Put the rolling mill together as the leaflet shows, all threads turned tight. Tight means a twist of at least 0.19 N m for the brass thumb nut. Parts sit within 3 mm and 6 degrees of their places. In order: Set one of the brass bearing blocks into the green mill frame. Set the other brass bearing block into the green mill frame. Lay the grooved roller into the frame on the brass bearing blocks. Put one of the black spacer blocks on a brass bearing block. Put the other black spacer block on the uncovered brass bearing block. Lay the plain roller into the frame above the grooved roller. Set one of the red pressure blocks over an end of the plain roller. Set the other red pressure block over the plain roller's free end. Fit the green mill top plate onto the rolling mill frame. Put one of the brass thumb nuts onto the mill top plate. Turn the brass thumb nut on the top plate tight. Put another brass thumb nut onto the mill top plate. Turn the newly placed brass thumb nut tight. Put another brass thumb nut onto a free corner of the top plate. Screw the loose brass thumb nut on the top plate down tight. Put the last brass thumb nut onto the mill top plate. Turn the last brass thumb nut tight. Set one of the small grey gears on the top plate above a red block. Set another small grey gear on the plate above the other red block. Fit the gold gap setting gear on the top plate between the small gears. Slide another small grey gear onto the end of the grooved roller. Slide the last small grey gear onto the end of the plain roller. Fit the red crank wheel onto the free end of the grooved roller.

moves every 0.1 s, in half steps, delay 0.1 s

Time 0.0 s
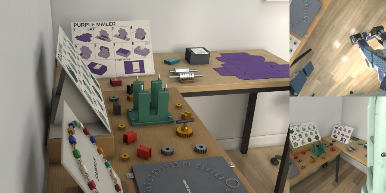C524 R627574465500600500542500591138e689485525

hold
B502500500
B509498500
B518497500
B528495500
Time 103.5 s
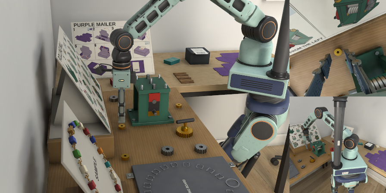C524 R481644527500600500493500600041e549526558

R503544501
R503550501500498500500
R500536500
R500520500
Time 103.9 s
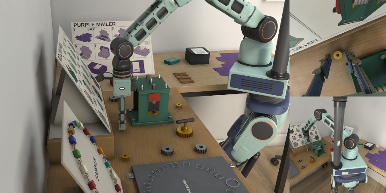C524 R482653528500600500491500600041e547530558

hold
hold
R500498500500500500460
hold
hold
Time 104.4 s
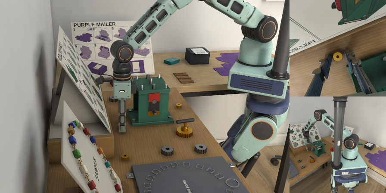C524 R482654528500600500491500600041e546531557

hold
hold
hold
hold
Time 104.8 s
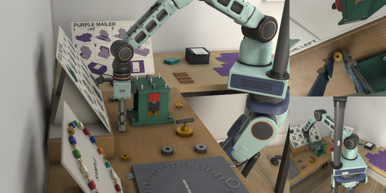C524 R482654528500600500491500600024e546531557

hold
R502476499500492500500
R506448500500482500500
R513418499500464500500
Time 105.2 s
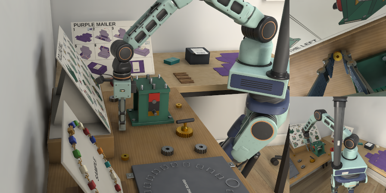C524 R482652527500600500489500599024e547530558

R516400498500450500500
R519388499501444497500
R522384500501440497500
R521382504502438499500e541444526
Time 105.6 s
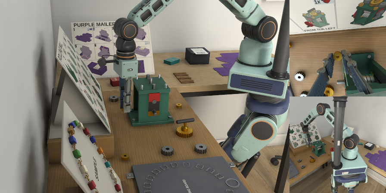C524 R485631527500600500457500590024e553517563

R525384507500438500500e544448528
R529386514501438497500
R532392526501440497500
R537414548499442498500
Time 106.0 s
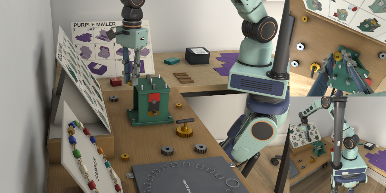C524 R490606529500600500420500560024e563505570

R542444571500440500500
R529498587502440499500
R512544592501440497500
R495568588501442497500
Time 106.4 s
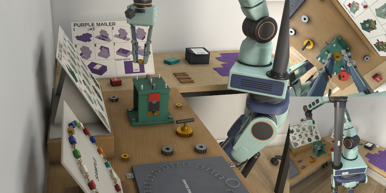C524 R498594543499600500402499519024e573496581

R483564580500446500500
R479546560500458500500
R478526541502472499500
R487510521503484501500
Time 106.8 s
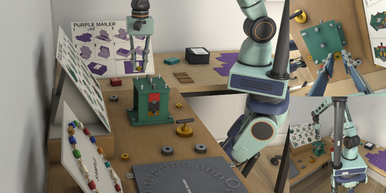C524 R496607560501600499402501480024e569497589

R496502506
hold
hold
R499510498
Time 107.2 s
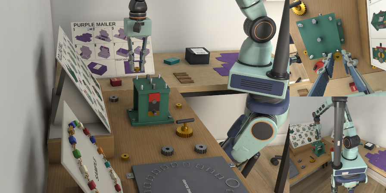C524 R494608563500600501404500473024e568498590

R499518498
R500520500
R500516500
R500514500
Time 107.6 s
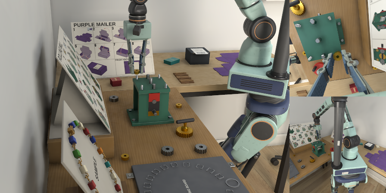C524 R494611563500600501404501473024e567499590

R500514500
hold
R500502500
hold
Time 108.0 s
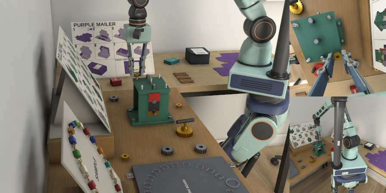C524 R494614563500600501404501473024e565500589

hold
R500508500
R500514500499508498500
R500512500499544498500
R499504498498582501500
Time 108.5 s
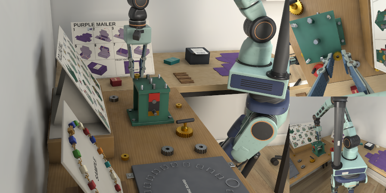C524 R494615563501600500403501476024e565500589

R499504498500602500500
R499504498500610500500
R499504498500610500500
R499504498500610500500
